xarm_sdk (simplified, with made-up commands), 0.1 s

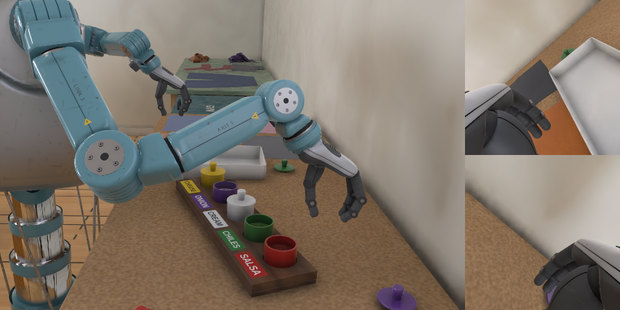R 458 -556 115, -1 0 -100, 87 -50 -1, 36, tips 15 21 125, 21 72 126, 4 72 125. L 413 145 142, 0 0 -100, -96 29 0, 36, tips 15 -22 124, 21 -72 125, 4 -72 125. Base. Camera -26 -1120 458, 43 84 -32, 89 -45 3
right.set_servo_cartesian([458.2, -556.2, 115.4, -179.5, 0.0, 60.1])
right.set_gripper_position(318)
right.move_thumb(14.7, 21.3, 124.6)
right.move_index(21.0, 71.9, 125.5)
right.move_middle(3.8, 72.5, 125.5)
left.set_servo_cartesian([412.6, 145.3, 142.5, 180.0, -0.1, -106.7])
left.set_gripper_position(315)
left.move_thumb(15.1, -21.6, 123.9)
left.move_index(21.2, -72.0, 124.8)
left.move_middle(3.7, -72.3, 124.9)
base.move(0.0, 0.0, 0.0)

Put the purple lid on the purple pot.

right.set_servo_cartesian([472.6, -598.7, 112.3, -180.0, -0.2, 56.6])
right.set_gripper_position(321)
right.move_thumb(14.9, 21.4, 124.6)
right.move_index(21.0, 72.0, 125.5)
left.set_servo_cartesian([412.3, 145.2, 142.5, 179.9, -0.1, -106.7])
left.set_gripper_position(316)
left.move_thumb(15.3, -21.5, 123.9)
left.move_middle(3.7, -71.7, 124.9)
base.move(-0.1, 0.0, 0.0)
